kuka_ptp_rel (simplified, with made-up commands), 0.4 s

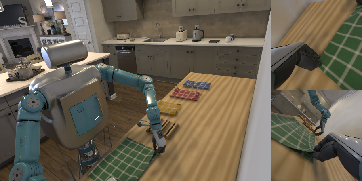R joints 36 36 -31 69 110 -70 -84, 493 -189 886, 6 47 -88, 16 87 48, 0, tips 14 39 124, 20 50 126, 4 51 125. L joints 75 29 -88 82 65 -61 38, 520 107 885, -31 2 -95, -89 36 30, 0, tips 15 -42 124, 22 -53 126, 4 -52 125. Torso joints 354. Base. Camera 913 -517 1616, -56 71 -43, 81 57 -11

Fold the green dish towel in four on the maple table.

R: GRIP(29.8)
R: SET_thumb({thumb_x -0.2, thumb_y -10.2, thumb_z 0.9})
R: SET_index({index_x 0.8, index_y 11.1, index_z 0.1})
R: SET_middle({middle_x -0.1, middle_y 10.9, middle_z -0.3})
L: GRIP(30.0)
L: SET_thumb({thumb_x -0.6, thumb_y 11.4, thumb_z 1.2})
L: SET_index({index_x -0.1, index_y -8.8, index_z -0.4})
L: SET_middle({middle_x -0.2, middle_y -12.4, middle_z 1.0})
